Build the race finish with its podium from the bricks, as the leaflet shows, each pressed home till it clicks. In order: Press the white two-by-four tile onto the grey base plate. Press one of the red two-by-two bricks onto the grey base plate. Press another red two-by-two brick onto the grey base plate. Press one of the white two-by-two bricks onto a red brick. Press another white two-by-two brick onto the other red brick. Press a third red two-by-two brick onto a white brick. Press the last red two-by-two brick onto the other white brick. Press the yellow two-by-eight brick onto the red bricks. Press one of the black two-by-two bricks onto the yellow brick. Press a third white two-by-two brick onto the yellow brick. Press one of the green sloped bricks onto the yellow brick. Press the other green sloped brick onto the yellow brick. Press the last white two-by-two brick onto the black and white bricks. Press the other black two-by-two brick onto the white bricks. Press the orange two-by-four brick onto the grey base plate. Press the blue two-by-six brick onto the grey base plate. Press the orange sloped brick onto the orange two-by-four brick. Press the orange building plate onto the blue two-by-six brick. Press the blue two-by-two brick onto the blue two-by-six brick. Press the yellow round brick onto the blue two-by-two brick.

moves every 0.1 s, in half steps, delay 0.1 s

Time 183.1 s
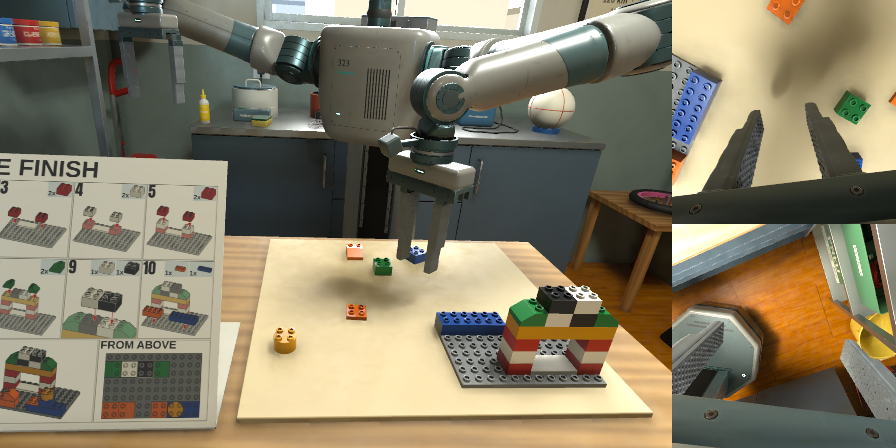C523 R401535499501600500410500544128e370481577 L537582407500600499429501570046e617491427

L424506613503410501500
L432510603503420501500e417484484
L439512592503428501500
L450516577500440500500
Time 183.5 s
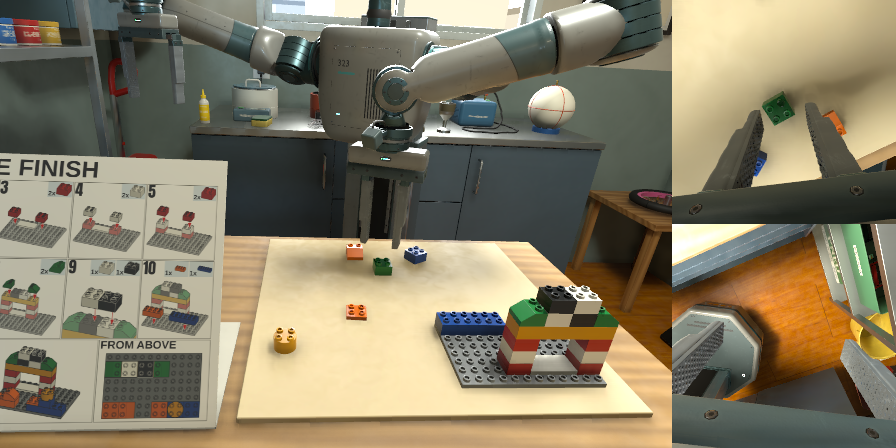C523 R401535499501600500410500544128e370481577 L524583426500600499404500527046e605488424

L460518563500450500500
L472524545501466502500
L483524528501478502500
L493520514
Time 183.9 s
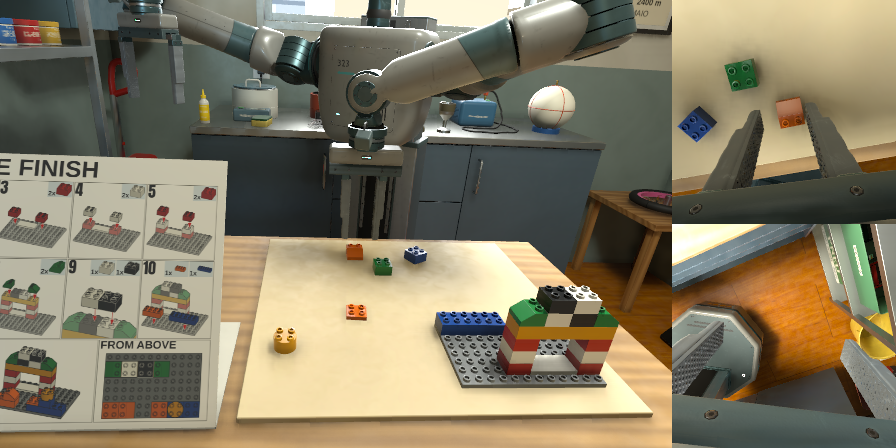C523 R401535499501600500410500544128e370481577 L517586437501600499400501497046e594487423

hold
L501504504
hold
hold
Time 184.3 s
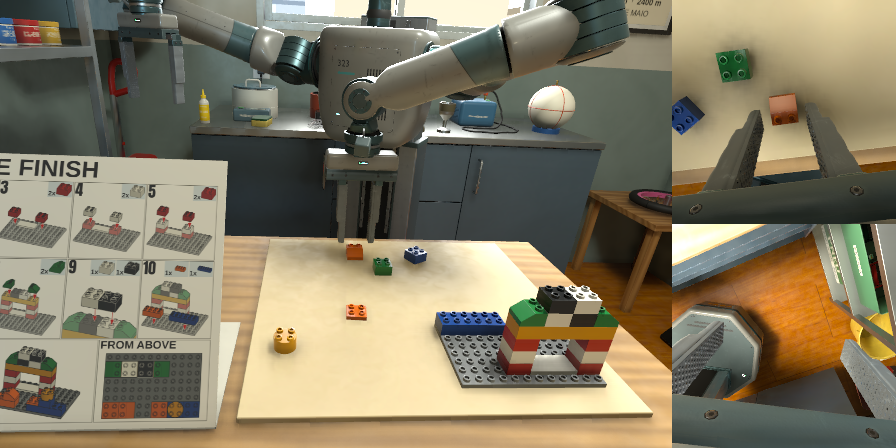C523 R401535499501600500410500544128e370481577 L516589438500600500400500492046e592488422

hold
L503522501
L501540502
L502546503
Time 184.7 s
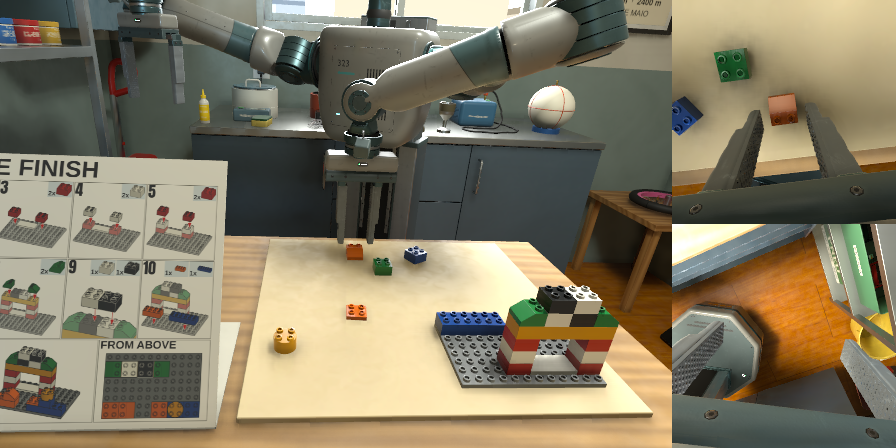C523 R401535499501600500410501544128e370481577 L516590439500600500400500492046e592489422

L501536502e487520494
hold
L501508502
hold
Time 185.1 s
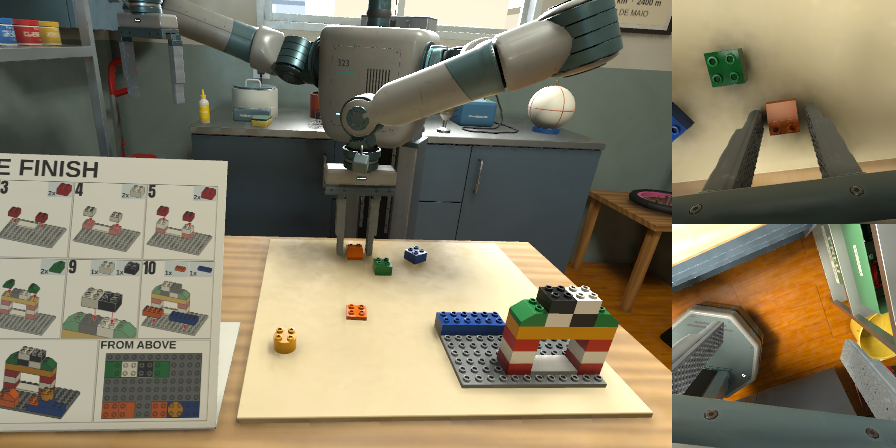C523 R401535499501600500410500544128e370481577 L515596439500600500400500492046e590492421

hold
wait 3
L503498501500500500472
hold
hold
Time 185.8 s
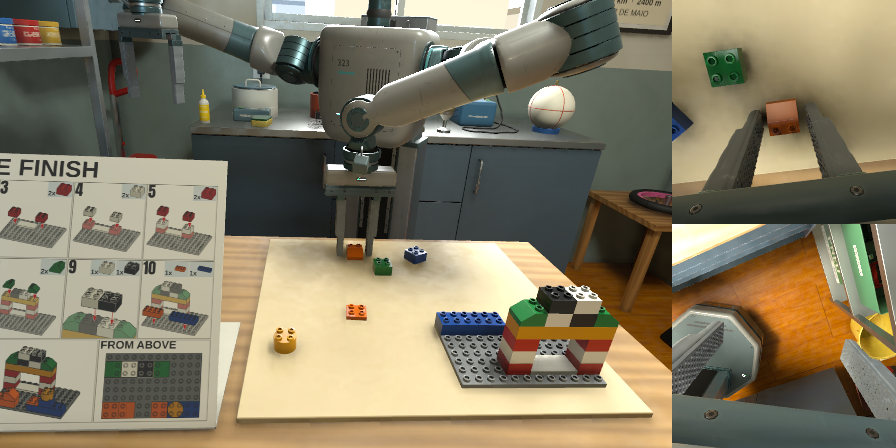C523 R401535499501600500410501544128e370481577 L516596439500600500400500492033e590492421

hold
L503490501
L504474499
L513456491500508500500
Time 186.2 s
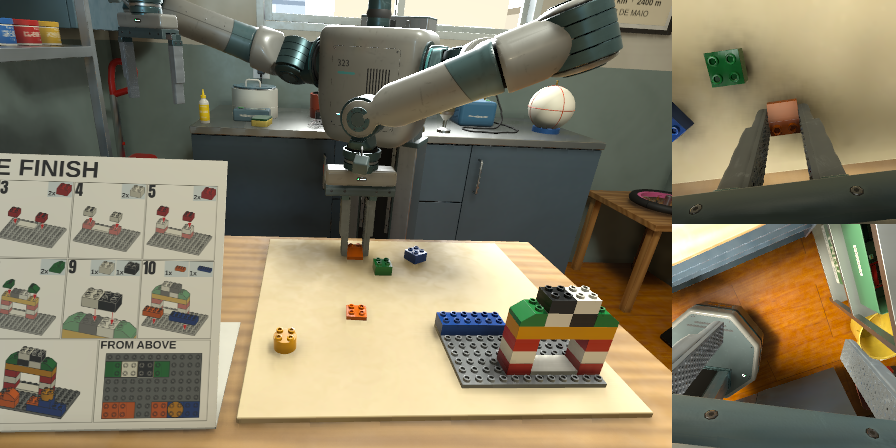C523 R401535499501600500410501544128e370481577 L516596439500600500400500492031e590492421

L525442481500518500500
L545436463500530500500
L567438445500544500500
L588446427500558500500e607486527
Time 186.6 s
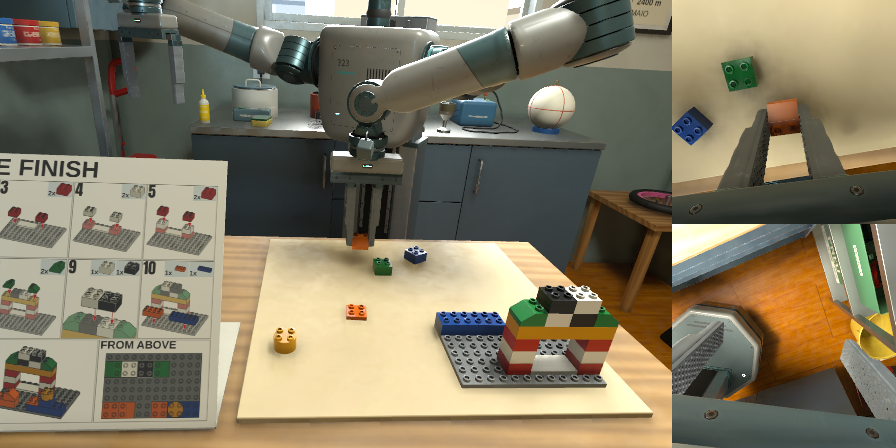C523 R401535499501600500410501544128e370481577 L519588436500600500400500500031e596488422

L607458412500572500500e618498532
L617468402500580500500e623512536
L624478398500586500500e618518539
L626486394499588498500
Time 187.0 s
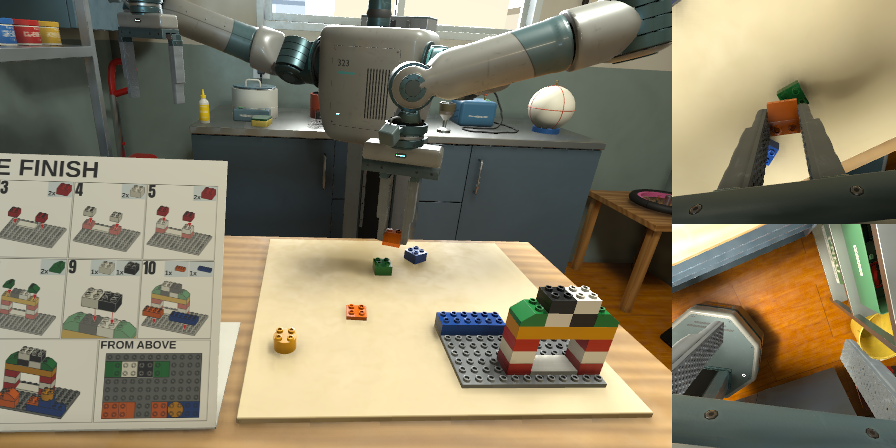C523 R401535499501600500410501544128e370481577 L534581423500600500407500536031e615487427

L626494394499588498500
L623500396499586498500
L617506402499582498500
L610510409497576499500e550526524
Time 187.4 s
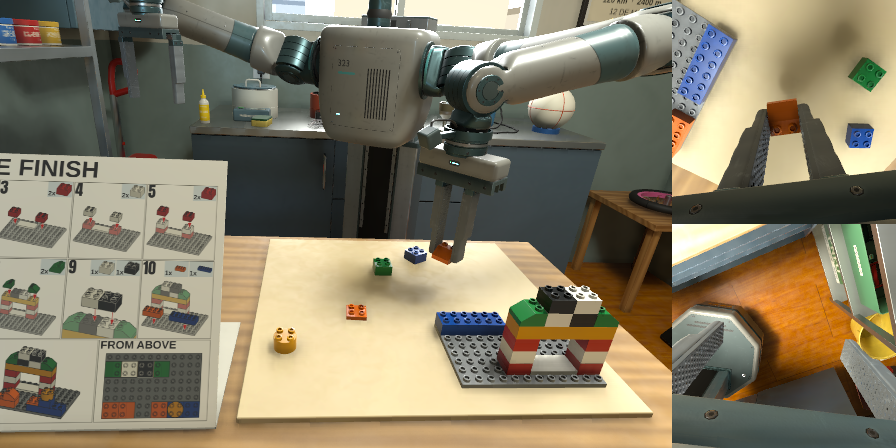C523 R401535499501600500410501544128e370481577 L556579403499600501439499579031e635493435

L599514417497570499500e537520519
L588518427497562499500
L576520437499554498500
L564522448499544498500
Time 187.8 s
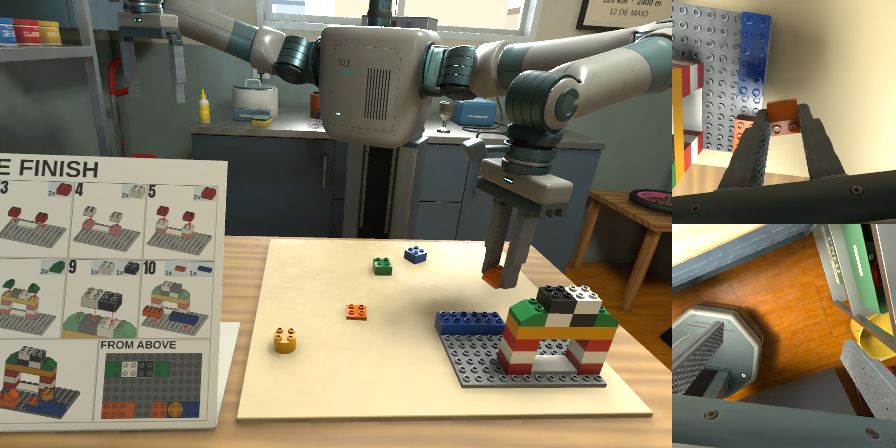C523 R401535499501600500410500544128e370481577 L570581391499600500469500595031e640496438

L550522459499536498500
L536522471500526500500
L522522483
L512516492
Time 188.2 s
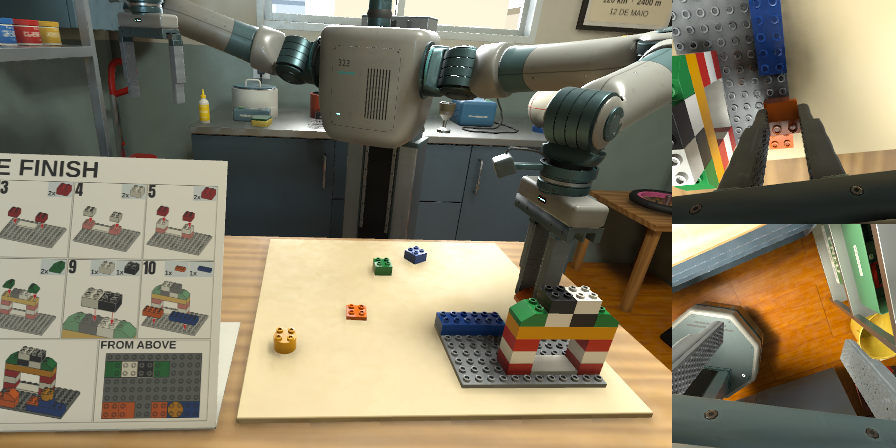C523 R401535498501600500410500544128e370481577 L580586383500600501492499600031e642499439

L505510497497502499500
hold
hold
hold
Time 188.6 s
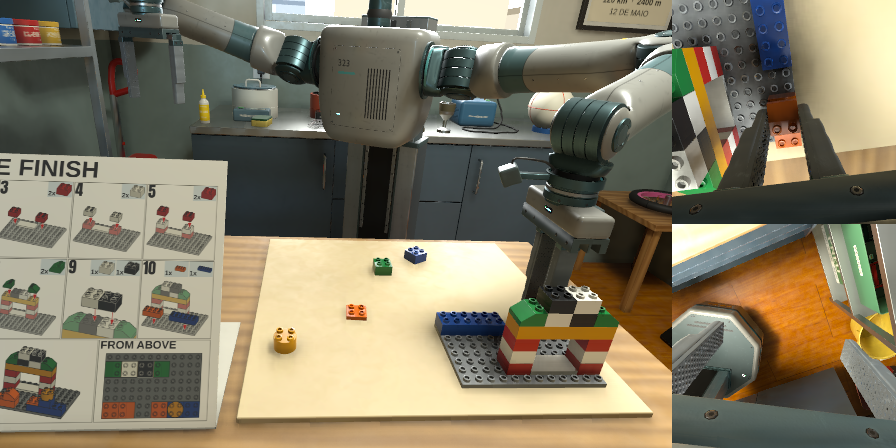C523 R401535498501600500410500544128e370481577 L581588382500600500493500600031e642500439

L499500503
L498502504
L499504503500502500500
L502506503
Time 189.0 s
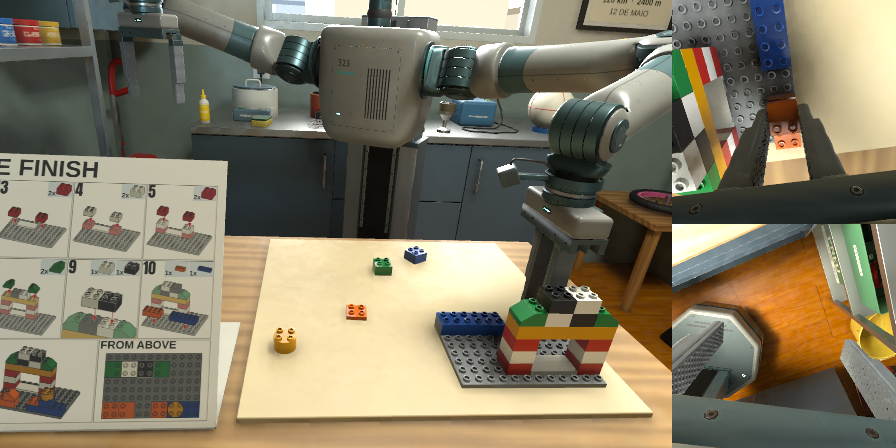C523 R401535498501600500410500544128e370481577 L581588382500600500493500600031e642500439

L503504501
L503504501
L502508499
L501516502
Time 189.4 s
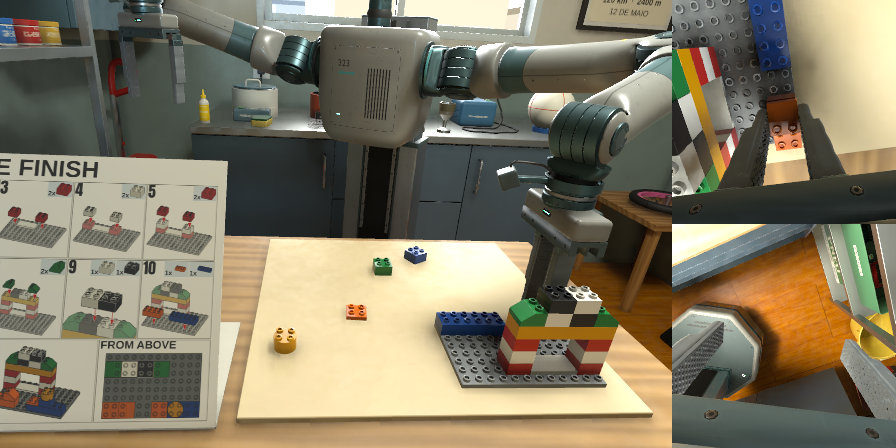C523 R401535499501600500410500544128e370481577 L581589382500600500494500600031e642501439

L499520503
L501526502
L501524502
L501520502
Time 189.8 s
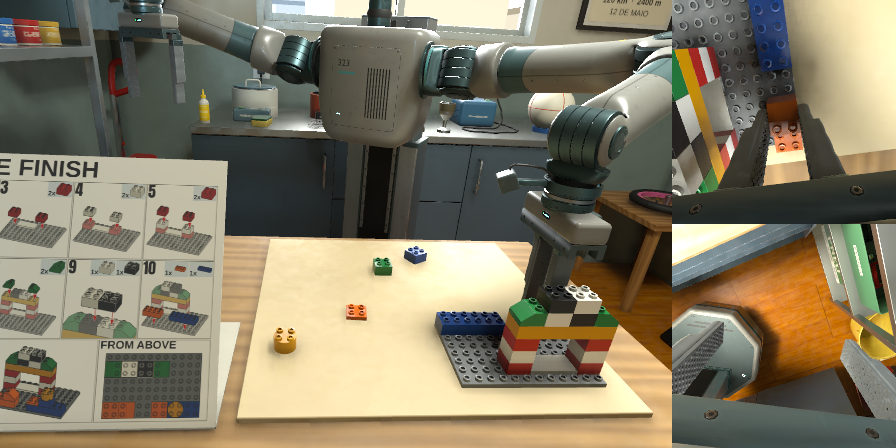C523 R401535499501600500410501544128e370481577 L581590382500600500494500600031e642501438

L501508502
L501496502
L501492502
L501492502500500500500
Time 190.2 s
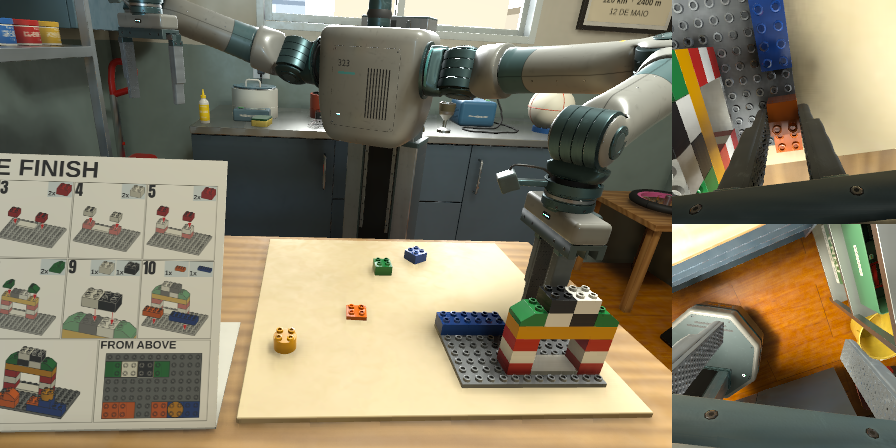C523 R401535498501600500410500544128e370481577 L581590382500600500494500600031e642501438

hold
hold
hold
hold
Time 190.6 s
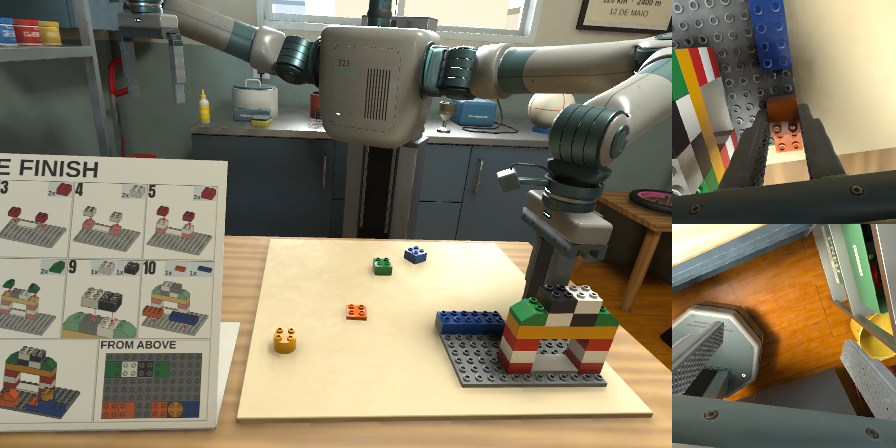C523 R401535499501600500410500544128e370481577 L581590382500600500494500600031e642501438

L499496503
L499502503
L499512503e491498494
hold
L501500502
L501496502500500500510
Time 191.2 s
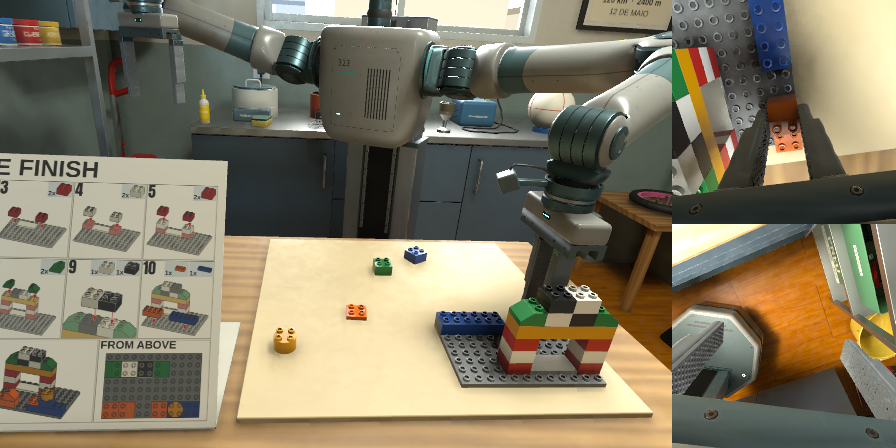C523 R401535499501600500410500544128e370481577 L581590382500600500494500600031e642501438

L501496502500500500508
hold
hold
L499486503
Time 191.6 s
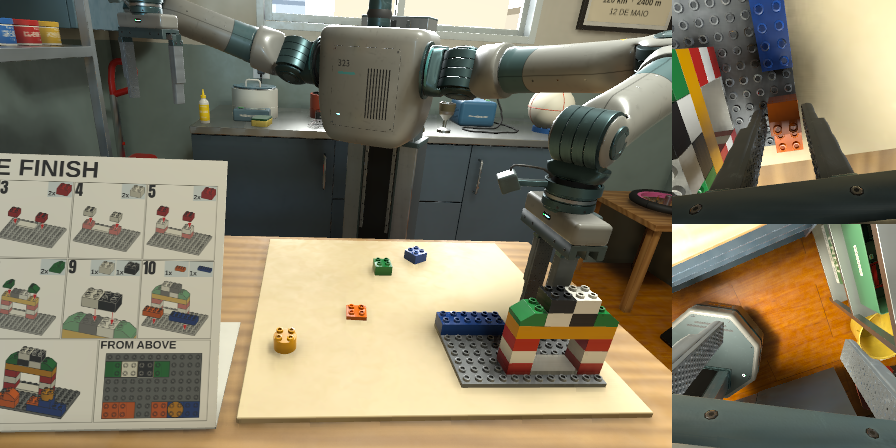C523 R401535498501600500410500544128e370481577 L581590382500600500494500600039e642500438

L499470503
L488456503500500500508
L466448506
L432452510500502500500
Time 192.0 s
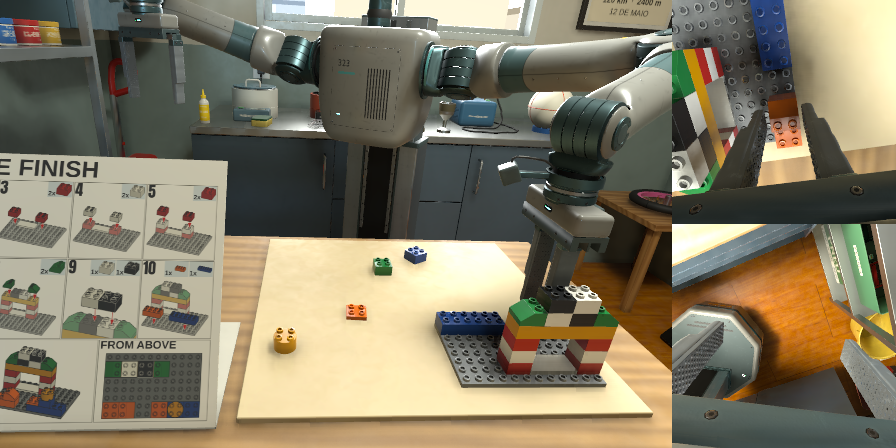C523 R401535498501600500410500544128e370481577 L581586382500600500494500600044e642499439

L400462512500504500500
L376476516e410476452
L361488519500506500500e396476449
L354496519e386482449
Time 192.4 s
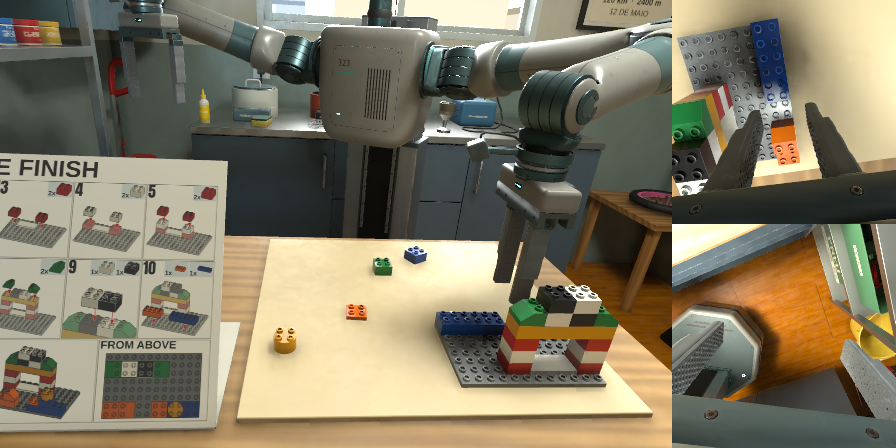C523 R401535498500600500410500544128e370481577 L564580384500600500496500600047e630494432

L352502520500506500500e381488452
L354508519e376494455
L359512520498506501500e381498462
L370516517e388504469
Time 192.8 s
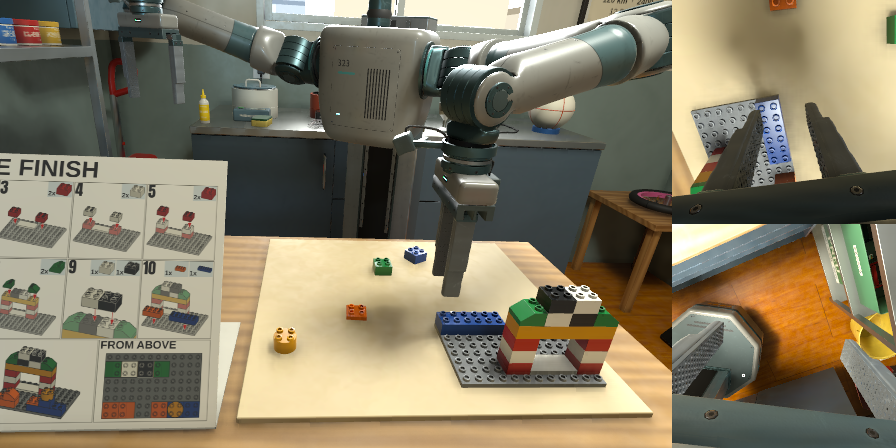C523 R401535499500600500410500544128e370481577 L543580386500600500498500600047e616493426

L383518516499504503500e397508475
L399522515499504503500
L417522512
L439526510
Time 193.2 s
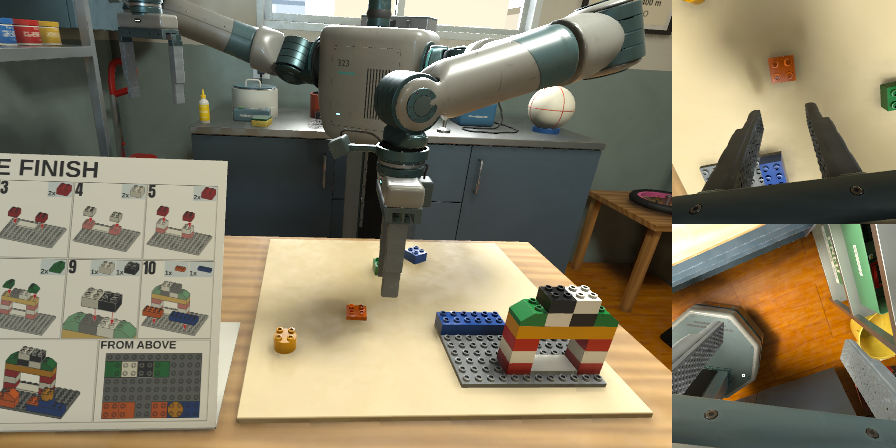C523 R401535499501600500410500544128e370481577 L523583388500600500501500600047e599493422

L461528507500502500500
L479524504
hold
L498506501
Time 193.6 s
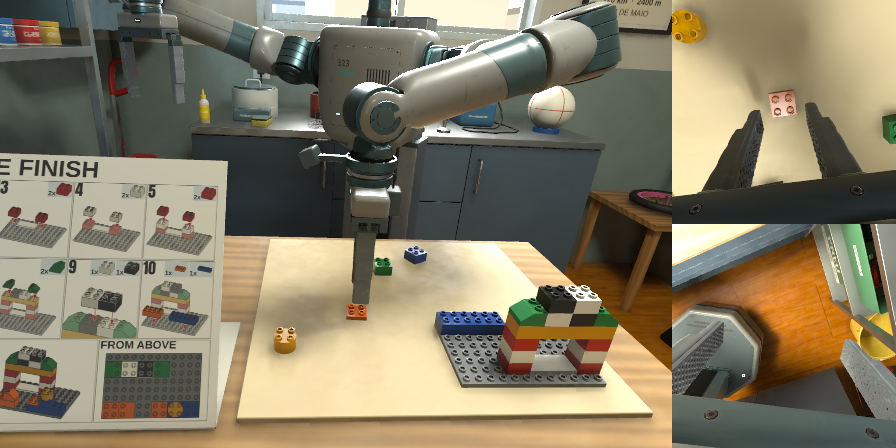C523 R401535499501600500410500544128e370481577 L515588390500600500502500600047e590496420

hold
hold
L501522502
L503544501
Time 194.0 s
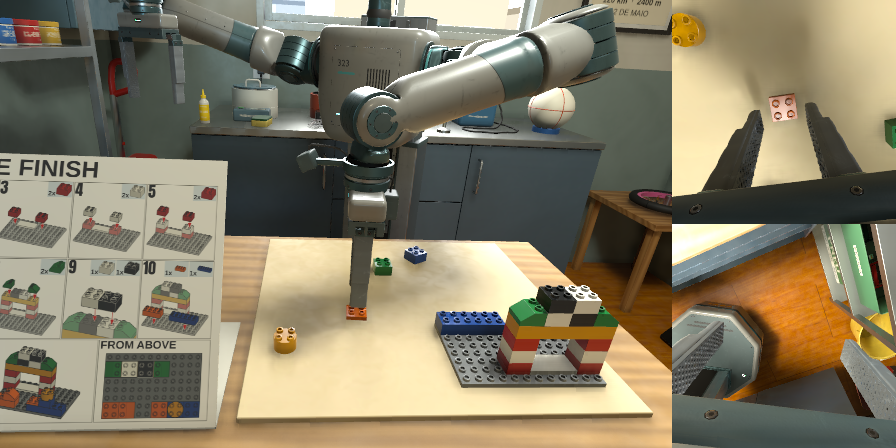C523 R401535499501600500410501544128e370481577 L514589389500600500502500600047e590497420

L503550501
L501538502
L501522502
hold
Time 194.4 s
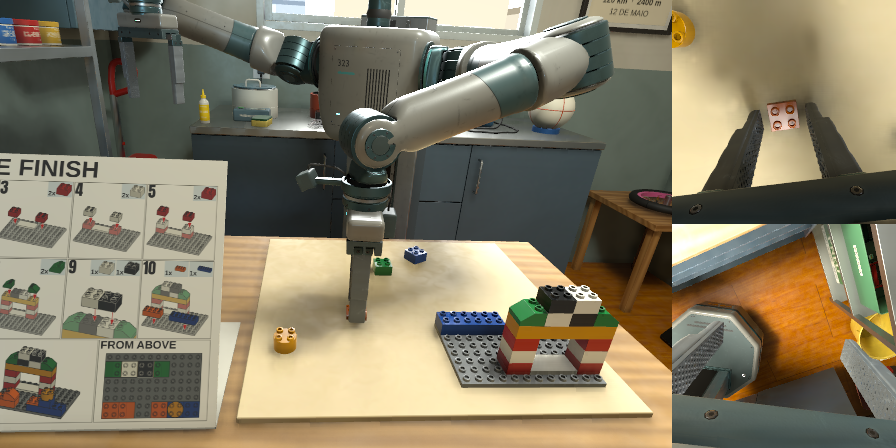C523 R401535498501600500410500544128e370481577 L514596389500600500502500600047e589500420

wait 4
L501498502500500500471
hold
hold
hold
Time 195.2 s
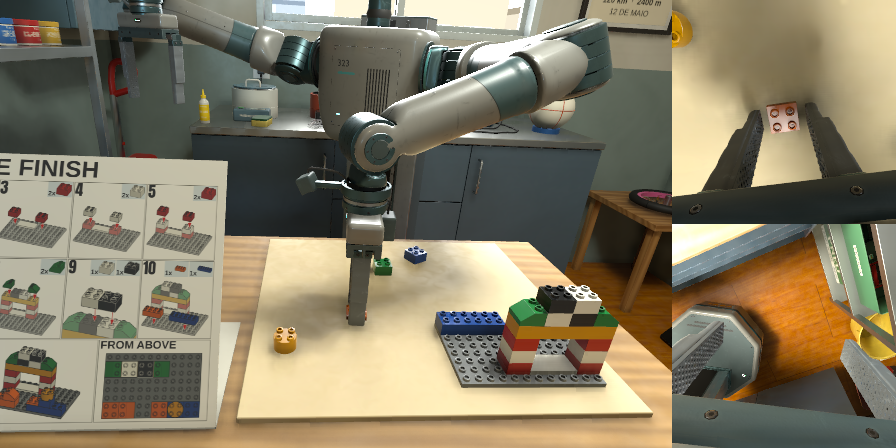C523 R401535499501600500410500544128e370481577 L514597390500600500502500600047e589501419

L503498501
hold
L503496501
L508482502
L516468499
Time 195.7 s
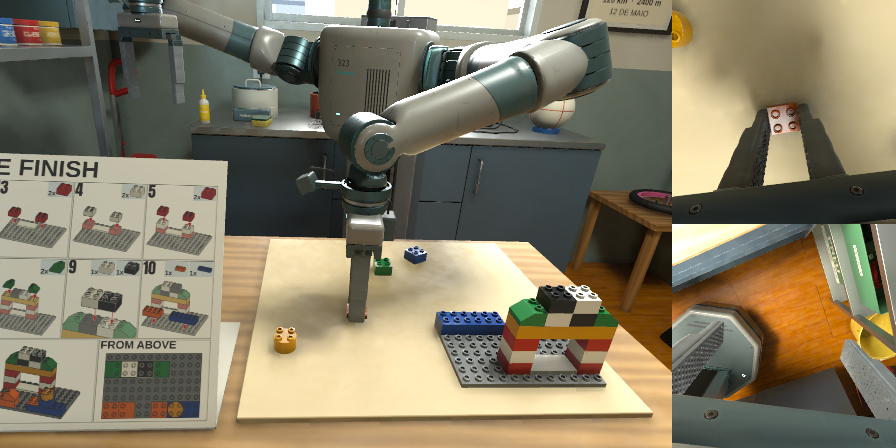C523 R401535499501600500410500544128e370481577 L515597389500600500502500600031e589501419

L538456496498498501500
L562452492500496500500
L590454488501496502500e578474515
L611458483501494502500
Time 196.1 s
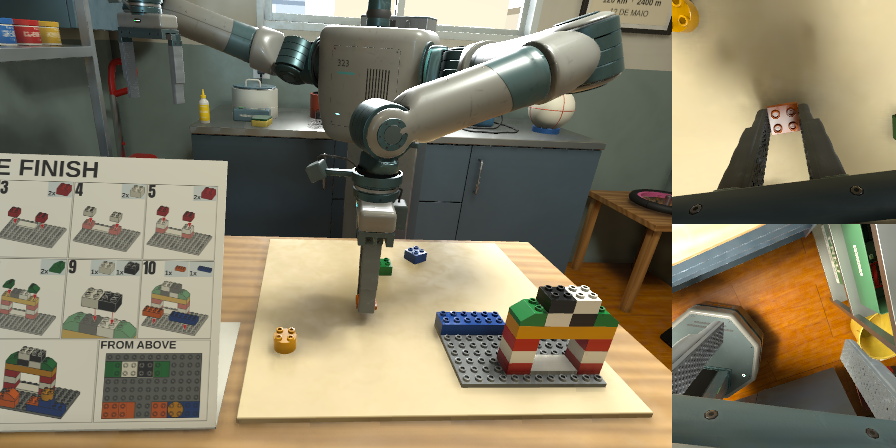C523 R401535499501600500410501544128e370481577 L519591389500600499501501600031e595498420

L626464480500494500500
L634472480502494499500
L631480480502494499500
L623488483502494499500
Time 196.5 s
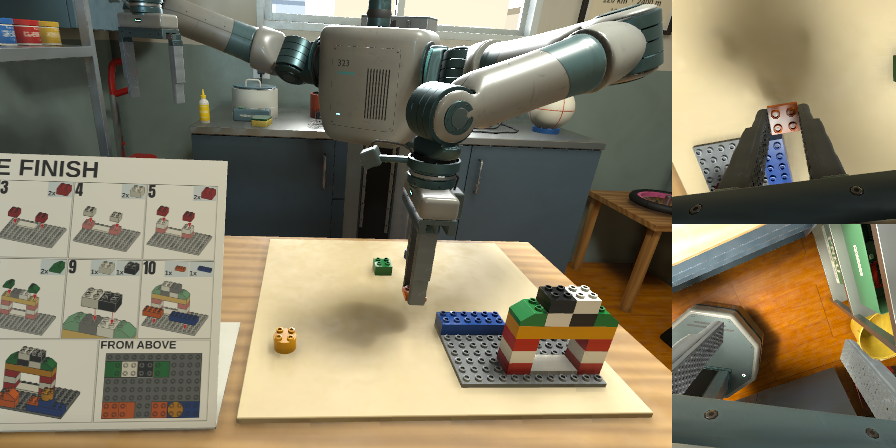C523 R401535499501600500410501544128e370481577 L538585386499600500498500600031e611495424

L610494484
L595502487499496498500
L577510489499496498500e544508519
L560516493e531508513
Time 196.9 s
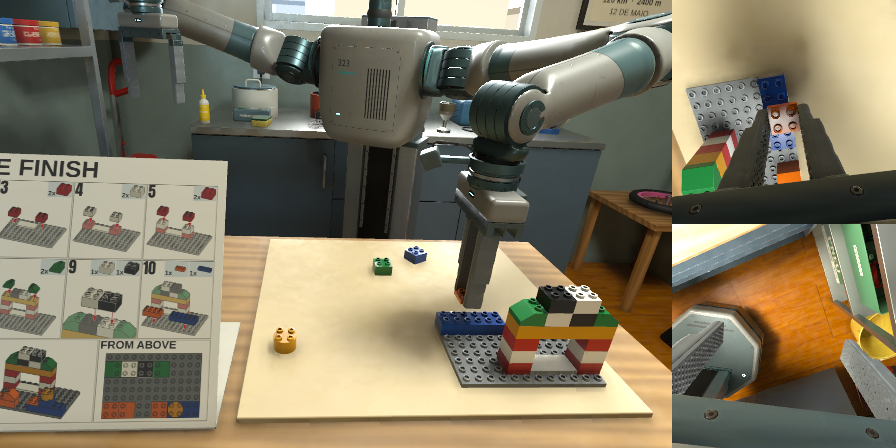C523 R401535499501600500410500544128e370481577 L556584383499600500496500600031e625496429

L540520495
L522520497
L510514501
hold
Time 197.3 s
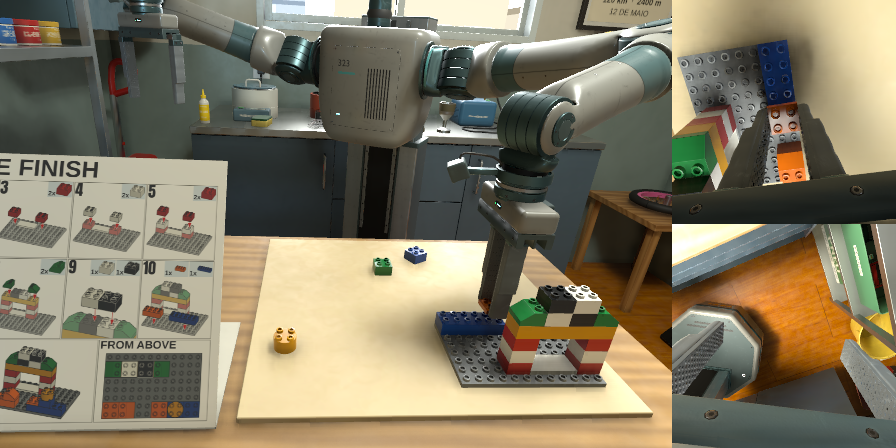C523 R401535499501600500410500544128e370481577 L564587382500600500494500600031e630498432

hold
L501500502
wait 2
L498500501
L497502502
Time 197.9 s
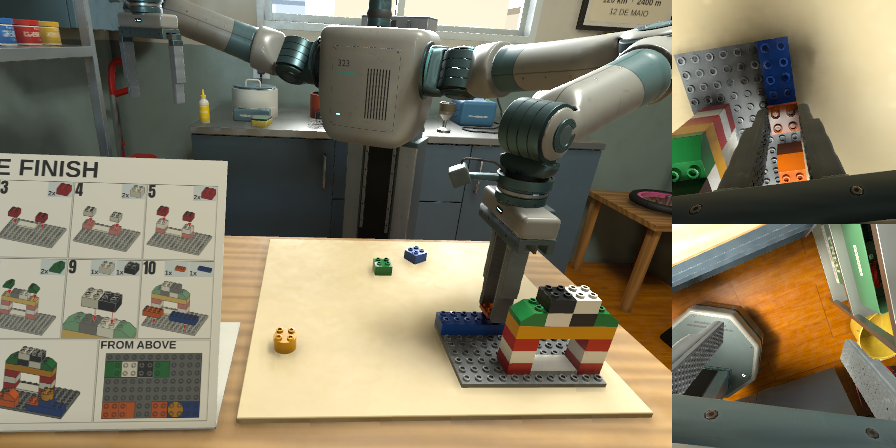C523 R401535499501600500410500544128e370481577 L565589381500600500494500600031e630498432

L497504502
L499506503
L501504502
L503504501
